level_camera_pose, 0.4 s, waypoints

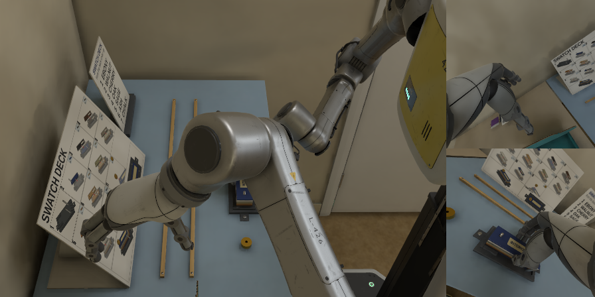R 80 1025 860, -3 100 -1, -100 -3 -1, 38, tips 14 23 134, 26 77 136, 8 77 136, -11 47 60. L -98 597 387, 0 100 0, 100 0 2, 104, tips 9 10 133, 25 -112 135, 6 -113 135, -11 -113 131. Base. Camera 1076, 2 73 69, 100 -2 0
R520756465497600499400497499038t500500500i500500500m500500500r500500500 L476649347500600500600500502104t500500500i500500500m500500500r500500500 B500500500

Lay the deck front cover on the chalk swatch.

R520756465497600499400497499040t500499500i500501500m500501500
